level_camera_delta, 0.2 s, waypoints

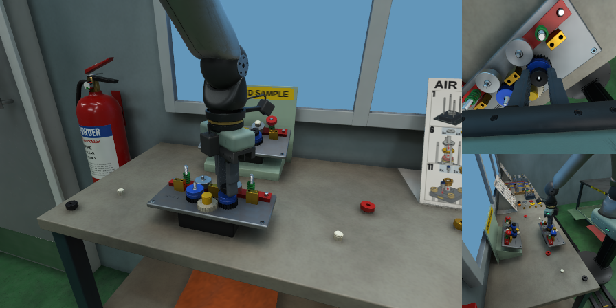R -10 253 436, 0 100 0, 57 0 -82, 23. Base. Camera 345, 0 39 92, 100 1 0

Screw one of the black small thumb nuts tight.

R500500500500553500491 B500500500
